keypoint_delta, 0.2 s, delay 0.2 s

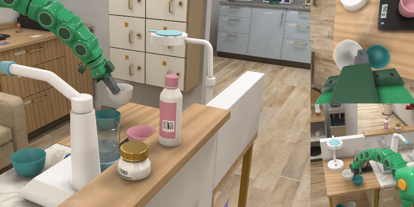R -150 509 1455, 51 86 6, -20 18 -96, 2. Camera 663, 1 36 93, 100 -1 0

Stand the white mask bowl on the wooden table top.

R547527584501500494502499503
